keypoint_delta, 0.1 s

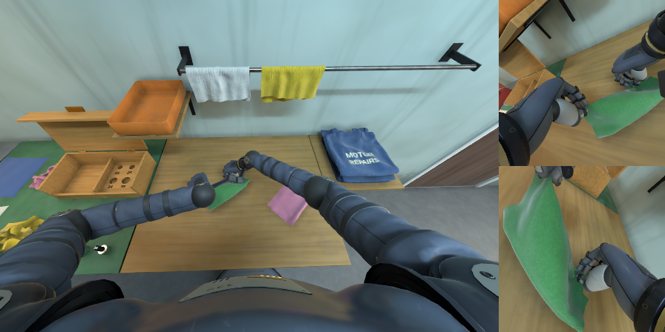R -90 738 441, -2 100 -4, -93 0 37, 1, tips 16 44 121, 20 60 124, 4 61 124, -12 58 122, -28 60 109. L -178 629 329, -1 100 10, 51 9 -86, 0, tips 16 -43 122, 21 -57 125, 4 -57 124, -13 -54 122, -28 -56 109. Base. Head -3 54. Camera 1554, 0 81 58, 100 0 0

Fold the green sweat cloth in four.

R502501500496499501505499497t500506498i500494499m500498499r500499500l500499500 L500500500t500494498i499507498m500501499r500500500l500500500 B500500500 E500500
